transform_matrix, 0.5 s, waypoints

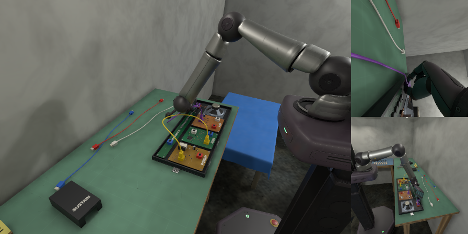R 488 -327 26, -47 -58 -67, 54 -79 30, 3, tips 15 33 124, 16 58 125, 7 44 71, -10 40 63, -21 39 57. Base. Camera 362 635 557, 19 -82 -53, -97 -25 4
matrix: 0.697 0.543 -0.469 0.488 0.225 -0.786 -0.575 -0.327 -0.681 0.296 -0.670 0.026; gripper: 0.003; thumb: 0.015 0.033 0.124; index: 0.016 0.058 0.125; middle: 0.007 0.044 0.071; ring: -0.010 0.040 0.063; little: -0.021 0.039 0.057
base: 0.000 0.000 0.000

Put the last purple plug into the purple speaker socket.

matrix: 0.697 0.543 -0.469 0.488 0.225 -0.786 -0.576 -0.327 -0.681 0.296 -0.670 0.059; gripper: 0.000; thumb: 0.017 0.049 0.118; index: 0.019 0.042 0.119; middle: 0.007 0.044 0.066; ring: -0.010 0.040 0.058; little: -0.021 0.040 0.053
